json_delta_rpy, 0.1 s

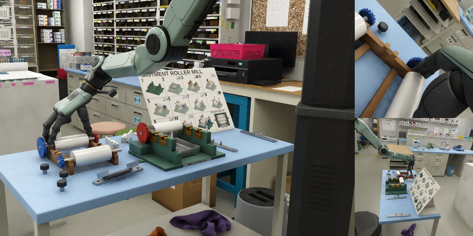R 703 -135 65, 16 -9 -98, 47 88 0, 115, tips 17 -17 146, 30 129 148, 7 129 150, -14 49 73. Base. Camera -135 867 420, 39 -89 -22, -92 -40 2

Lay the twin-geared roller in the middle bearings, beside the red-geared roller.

{"arm": {"grip": 0.90, "thumb": {"thumb_x": 0.3, "thumb_y": -1.0, "thumb_z": -0.5}, "index": {"index_x": 0.2, "index_y": 1.2, "index_z": 0.1}}}
